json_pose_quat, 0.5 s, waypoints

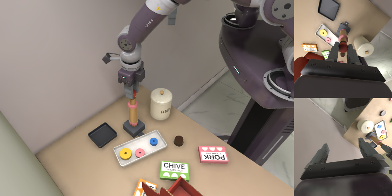R 333 -246 406, 0 0 -100, 0 100 0, 94. L 500 29 239, 1 0 -100, -53 -85 0, 29. Base. Camera 488 588 783, -5 -69 -72, -100 6 1
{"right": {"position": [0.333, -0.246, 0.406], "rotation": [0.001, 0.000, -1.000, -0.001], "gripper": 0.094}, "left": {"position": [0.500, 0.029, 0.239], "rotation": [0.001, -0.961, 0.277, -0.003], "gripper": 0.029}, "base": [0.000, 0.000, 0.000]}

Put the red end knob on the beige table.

{"left": {"position": [0.497, 0.038, 0.249], "rotation": [0.001, -0.958, 0.285, 0.000], "gripper": 0.021}}
